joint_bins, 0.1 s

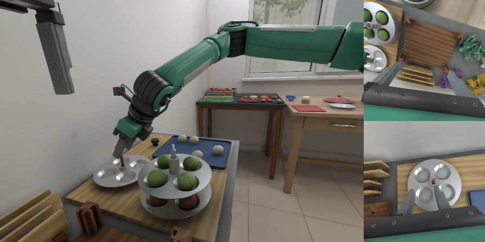R joints 102 20 -116 88 -114 58 81, 745 -76 942, 57 -2 -82, -3 -100 0, 43. L joints 113 36 -97 85 -72 99 -131, 639 206 1152, 0 0 -100, 0 100 0, 110. Torso joints 611. Base. Camera 449 302 1164, 27 -91 -31, -96 -27 -5

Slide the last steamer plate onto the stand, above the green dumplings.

127 129 126 123 129 124 123 100 128 128 128 128 128 128 128 255 129 128 128 128
